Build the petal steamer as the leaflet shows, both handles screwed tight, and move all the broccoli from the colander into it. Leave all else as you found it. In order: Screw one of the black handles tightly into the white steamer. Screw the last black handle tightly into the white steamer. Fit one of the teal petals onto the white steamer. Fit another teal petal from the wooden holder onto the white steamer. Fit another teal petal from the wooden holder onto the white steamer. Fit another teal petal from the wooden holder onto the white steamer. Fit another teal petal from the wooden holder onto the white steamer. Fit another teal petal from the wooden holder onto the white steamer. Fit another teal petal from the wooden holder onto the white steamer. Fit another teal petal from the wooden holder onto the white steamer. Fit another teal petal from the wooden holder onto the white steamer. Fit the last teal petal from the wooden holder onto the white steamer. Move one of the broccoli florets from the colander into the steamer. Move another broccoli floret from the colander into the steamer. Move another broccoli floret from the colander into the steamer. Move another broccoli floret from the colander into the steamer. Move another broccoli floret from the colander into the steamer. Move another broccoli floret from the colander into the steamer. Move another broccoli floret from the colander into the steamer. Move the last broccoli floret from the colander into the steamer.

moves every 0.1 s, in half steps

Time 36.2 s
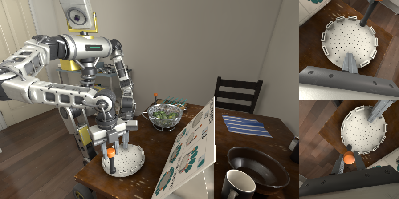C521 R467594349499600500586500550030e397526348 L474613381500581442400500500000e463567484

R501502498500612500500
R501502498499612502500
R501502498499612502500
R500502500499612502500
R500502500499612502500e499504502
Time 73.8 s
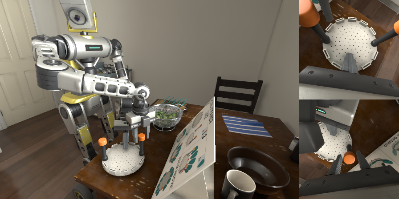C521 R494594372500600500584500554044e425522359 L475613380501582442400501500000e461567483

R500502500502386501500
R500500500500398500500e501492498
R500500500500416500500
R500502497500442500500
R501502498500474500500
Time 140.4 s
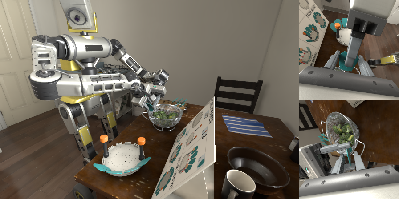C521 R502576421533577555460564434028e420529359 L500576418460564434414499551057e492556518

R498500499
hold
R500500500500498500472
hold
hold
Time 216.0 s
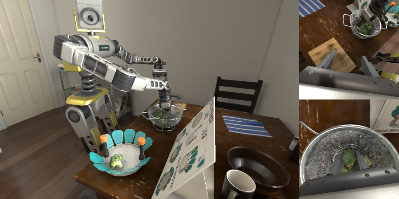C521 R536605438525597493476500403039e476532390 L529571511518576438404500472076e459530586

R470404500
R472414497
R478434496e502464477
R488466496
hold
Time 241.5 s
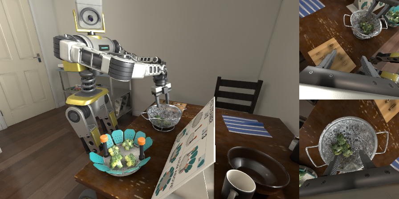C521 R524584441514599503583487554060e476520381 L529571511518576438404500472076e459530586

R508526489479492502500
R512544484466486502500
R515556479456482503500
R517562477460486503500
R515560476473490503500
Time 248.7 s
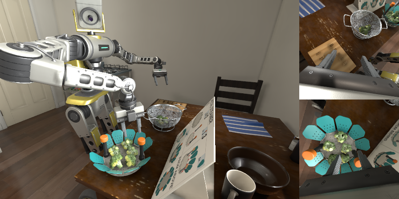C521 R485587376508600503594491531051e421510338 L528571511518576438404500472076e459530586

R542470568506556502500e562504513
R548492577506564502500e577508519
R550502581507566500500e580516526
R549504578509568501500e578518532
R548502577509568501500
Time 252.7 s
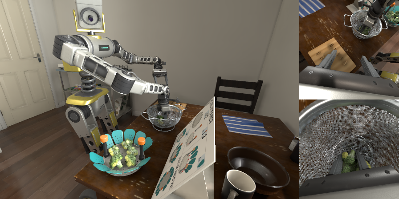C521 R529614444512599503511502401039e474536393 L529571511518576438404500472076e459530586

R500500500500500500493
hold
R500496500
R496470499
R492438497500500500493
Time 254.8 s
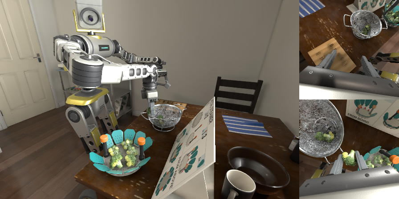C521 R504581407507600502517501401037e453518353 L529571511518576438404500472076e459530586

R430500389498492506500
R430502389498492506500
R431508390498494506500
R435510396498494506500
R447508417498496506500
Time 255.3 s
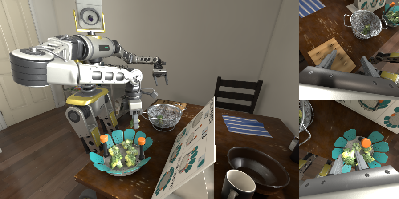C521 R486582378502600501523501403037e425513339 L529571511518576438404500472076e459530586

R462506440
R481504469499498502500
hold
hold
hold
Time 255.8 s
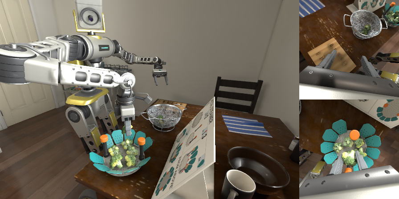C521 R480583370500600501525501403037e418511338 L529571511518576438404500472076e459530586

R492518497
R484538495
R478558493
R478570493497500500500e500506500
R482572494e506512502
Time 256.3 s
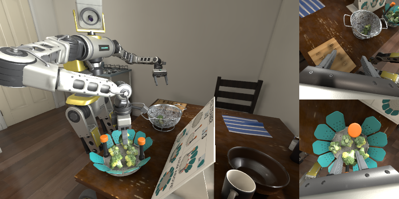C521 R477592369500600500525500403037e417513338 L529571511518576438404500472076e459530586

R490564497e509520504
R493554500e509520504
R497542500e512514504
R500524500
hold
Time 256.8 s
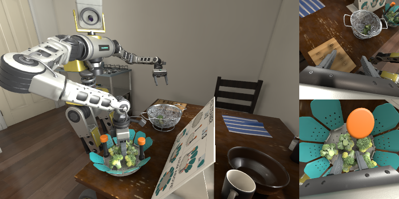C521 R475607369500600499525499403037e419517339 L529571511518576438404500472076e459530586

hold
hold
R498500499500502500514
hold
hold
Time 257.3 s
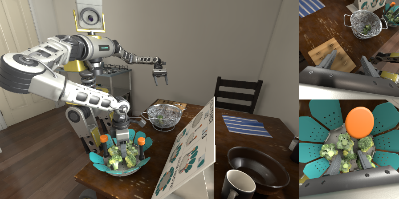C521 R475607368500600499524499403051e419517339 L529571511518576438404500472076e459530586

hold
R500494500
R500472500
R502444501
R502410501
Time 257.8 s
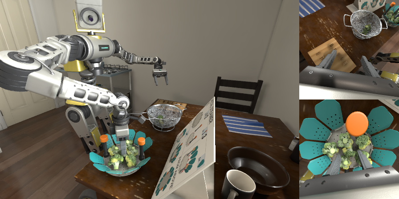C521 R475601368500600499524499403051e417515339 L529571511518576438404500472076e459530586

R507394508500498500500
R528418540501490498500
R552454575500484497500
R568482597501480496500e602516520
R572496605501478496500e612518530
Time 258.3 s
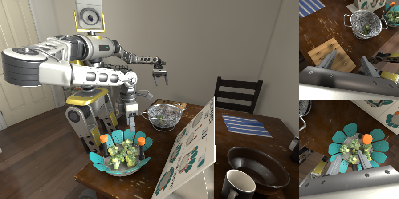C521 R484584382502600500534499406051e427513340 L529571511518576438404500472076e459530586

R574500606499478494500
R573502608500478493500
R571502606502478494500
R572502605502478494500
R572500605500478493500
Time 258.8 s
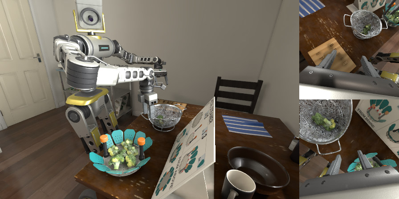C521 R502584408507600501551497414051e455519354 L529571511518576438404500472076e459530586

R571500606500478493500
R572500605500478493500e575504587
R570502598500480493500e563498586
R555500580502484494500
R540500557501488496500
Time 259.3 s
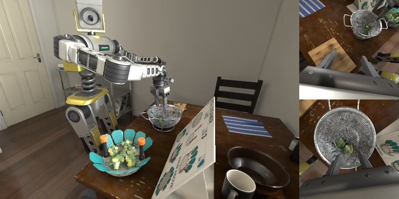C521 R521584435512599503567494426051e474521377 L529571511518576438404500472076e459530586

R522500528500492497500
R509500509
R500500500501500498500
hold
hold
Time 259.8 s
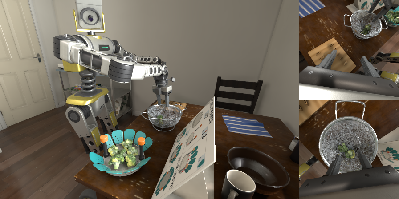C521 R524584441513599503570493429051e476521381 L529571511518576438404500472076e459530586

R498512496495500511518
R493526492487500521500
R491542489481500533500
R486552485476500539500
R483558485480500535500
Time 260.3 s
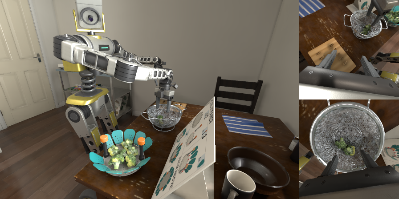C521 R523593439491599491571500429069e479524392 L529571511518576438404500472076e459530586

R485560487485500524500
R487558488492500511500
R488552489
R491544491
R493538492
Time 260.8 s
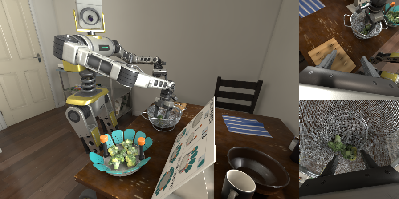C521 R519607435480597484570503429069e478531400 L529571511518576438404500472076e459530586

R495524496
R498508499500500500500
hold
hold
R502498501500500500493
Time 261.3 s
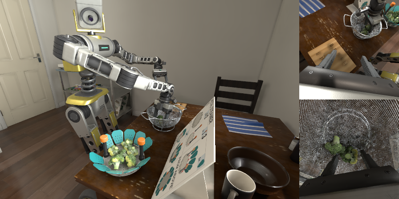C521 R518610435480597484570503429069e478533400 L529571511518576438404500472076e459530586

hold
R500500500500500500493
hold
R500500500500500500493
R500500500
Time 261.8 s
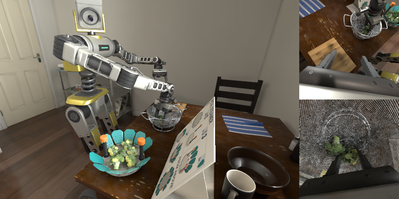C521 R519610435480597484570503429050e478533400 L529571511518576438404500472076e459530586

R500500500500500500493
hold
R503486502
R508462506
R513432509500500500493e513462492
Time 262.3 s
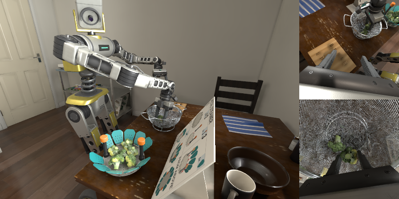C521 R519607436480597484570503429049e478531400 L529571511518576438404500472076e459530586

R514410508500500500504e517448487
R512408504
R507422500
R503450500
R503478500
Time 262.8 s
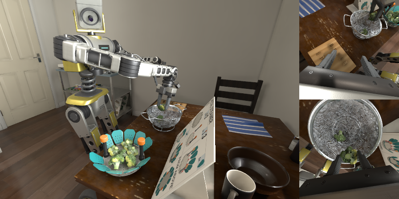C521 R522586437480597484570503429049e481520397 L529571511518576438404500472076e459530586

R502496501
hold
hold
hold
R485494479503496500500
R469488458504490498500
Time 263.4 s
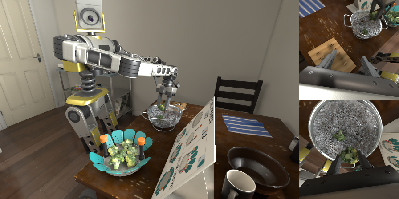C521 R521585435480597484571503430049e481520394 L529571512518576438404500472076e459530586

R454482431508482496500
R440480419511476495500
R431480412512472497500e435482378
R423484412512470497500e422478383
R418490415515470496500
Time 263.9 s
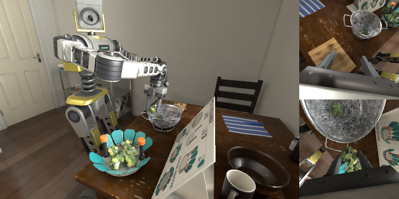C521 R505580414488599490585505448049e466516364 L529571511518576438404500472076e459530586

R415494416515468496500
R413500419515466496500
R413504422514466495500
R415510423514468495500
R419512428514468495500
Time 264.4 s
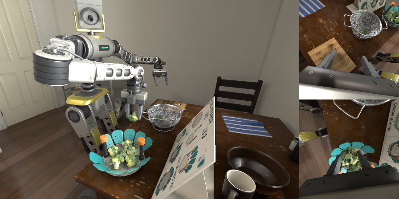C521 R482580393495600501597505477049e434513342 L529571511518576438404500472076e459530586

R433512443512474497500
R453510459510482497500
R477506478
hold
hold
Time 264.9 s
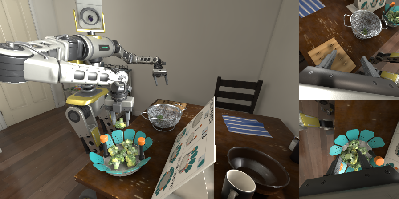C521 R471582384497600508600504491049e416510338 L529571511518576438404500472076e459530586

hold
R501526486500498500500
R500552473
R500572470
R501582476
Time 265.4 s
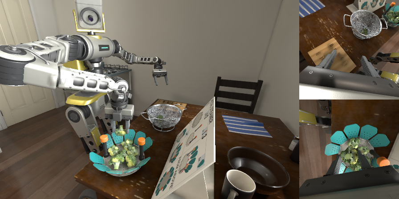C521 R471592379496600508600504492049e416512338 L529571511518576438404500472076e459530586

R499576484
R499558492
R500530497
R500510500
hold
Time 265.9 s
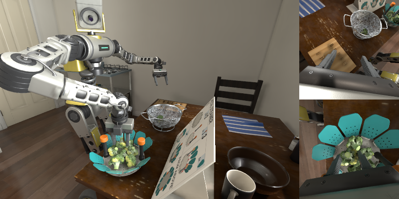C521 R471605377496600508600504492049e418516339 L529571511518576438404500472076e459530586

hold
R500502500500500500514
hold
R500500500
hold
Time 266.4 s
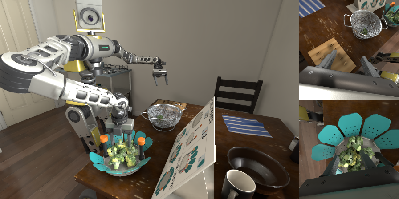C521 R471605377496600507600504492063e419517339 L529571511518576438404500472076e459530586

R500494500
R500474500
R502448501
R503416502
R507402510500496500500e489466495
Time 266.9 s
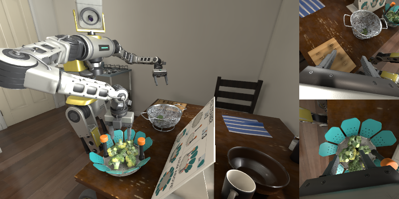C521 R471597377497600507600504492063e415513338 L529571511518576438404500472076e459530586

R531428542498488496500
R555464577498478493500
R568490594498474493500
R571498596498474493500
R572502598496472492500
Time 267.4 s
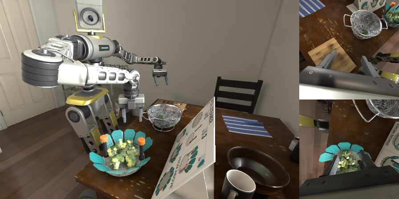C521 R485584396501600505599499511063e435515343 L529571511518576438404500472076e459530586

R572502598497472490500
R573502600499474492500e603512566
R571500599499474492500
R572500598497472490500
R571502596497472490500
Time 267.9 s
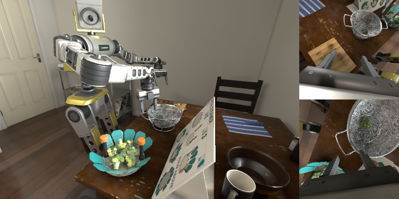C521 R504584423507600503593492536063e462519361 L529571511518576438404500472076e459530586

R571502596497474490500
R567500591499476492500
R556500573499480492500
R539500551499486494500
R521500525
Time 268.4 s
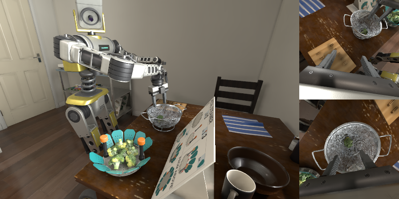C521 R520585444513599503583488554063e476520382 L529571511518576438404500472076e459530586

R507500508501498498500
hold
hold
hold
R498512499498488499503
